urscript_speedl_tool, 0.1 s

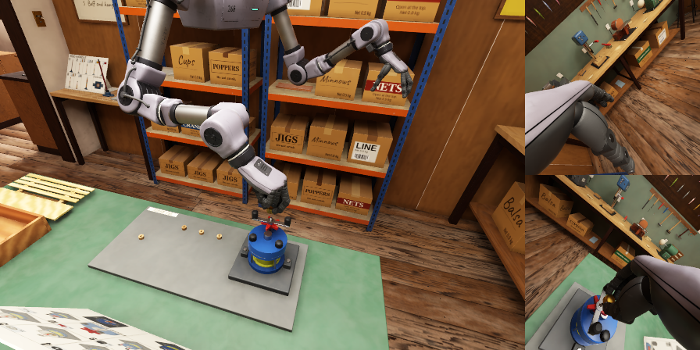R 37 417 502, 7 100 -2, 94 -7 -32, 12, tips 15 33 124, 22 60 125, 5 59 125, -12 43 56, -28 40 50. L 496 258 1014, 0 100 0, -83 0 55, 96, tips 15 12 123, 26 -105 124, 5 -106 125, -16 -106 122, -40 -102 103. Base. Camera 612, 2 55 84, 100 -4 0

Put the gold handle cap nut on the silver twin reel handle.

speedl(in_tool([0.001, 0.007, 0.040, 0.00, 0.01, -0.08]), a=5) # right
rq_move(255) # right
set_thumb([0.000, 0.000, 0.000]) # right
set_index([0.000, 0.000, 0.000]) # right
set_middle([0.000, 0.000, 0.000]) # right
set_ring([0.000, 0.000, 0.000]) # right
set_little([0.000, 0.000, 0.000]) # right
speedl(in_tool([0.000, 0.000, 0.000, 0.00, 0.00, 0.00]), a=5) # left
rq_move(0) # left
set_thumb([0.000, 0.000, 0.000]) # left
set_index([0.000, 0.000, 0.000]) # left
set_middle([0.000, 0.000, 0.000]) # left
set_ring([0.000, 0.000, 0.000]) # left
set_little([0.000, 0.000, 0.000]) # left
set_base([0.000, 0.000, 0.00])
